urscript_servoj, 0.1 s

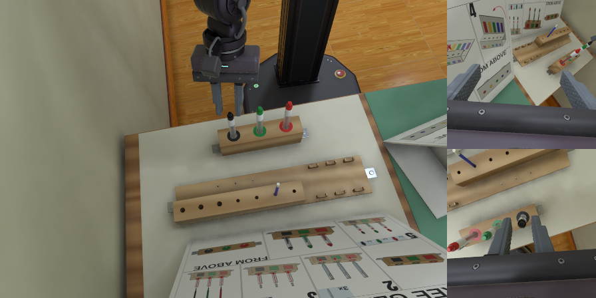R joints 49 73 -76 118 -58 -37 -45, 423 -302 915, 33 -7 -94, -21 -98 0, 26. L joints -39 57 11 128 -32 0 -116, 402 180 999, 55 -66 -51, -59 -74 33, 110. Torso joints 830. Base. Camera 740 -288 1426, -41 -6 -91, 9 99 -11
servoj([0.8618, 1.2708, -1.3203, 2.0634, -1.0111, -0.6400, -0.7798]) # right
rq_move(194) # right
servoj([-0.6774, 0.9915, 0.1863, 2.2380, -0.5661, 0.0085, -2.0285]) # left
rq_move(0) # left
set_torso([0.830])
set_base([0.000, 0.000, 0.0000])

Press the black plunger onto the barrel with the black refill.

servoj([0.9277, 1.3089, -1.2556, 2.1606, -1.1774, -0.5892, -0.6575]) # right
rq_move(102) # right
servoj([-0.6786, 0.9913, 0.1871, 2.2385, -0.5659, 0.0086, -2.0289]) # left
set_base([0.000, 0.000, -0.0004])
